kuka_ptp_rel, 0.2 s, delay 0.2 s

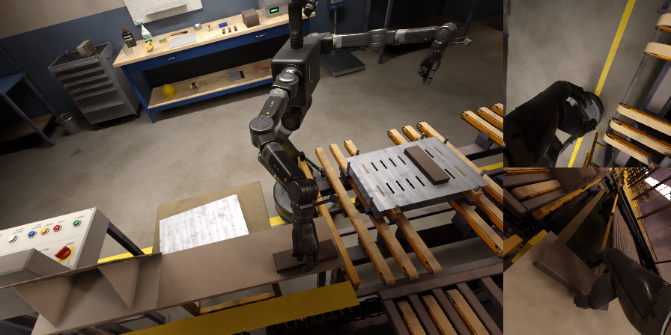R joints 79 89 -83 49 67 -55 19, 288 -867 274, -21 -15 -97, 58 -82 0, 63, tips 15 7 125, 24 86 126, 6 85 126, -10 40 66, -21 39 60. L joints 84 24 -66 47 77 -107 112, 594 210 304, -8 -65 -75, 9 -76 65, 28, tips 15 -25 124, 24 -68 125, 6 -69 125, -10 -40 66, -22 -39 59. Torso joints 377. Base. Camera 422 -1204 1065, -42 57 -70, 89 42 -18

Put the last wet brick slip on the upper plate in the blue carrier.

R: PTP_REL {A1 -0.15, A2 0.00, A3 -0.10, A4 0.00, A5 0.11, A6 0.18, A7 0.09}
R: GRIP(40.8)
R: SET_thumb({thumb_x 0.0, thumb_y 2.9, thumb_z 0.0})
R: SET_index({index_x 0.0, index_y -1.0, index_z 0.0})
R: SET_middle({middle_x 0.0, middle_y -1.0, middle_z -0.8})
L: PTP_REL {A1 -0.01, A2 0.05, A3 0.01, A4 0.08, A5 0.01, A6 -0.01, A7 0.03}
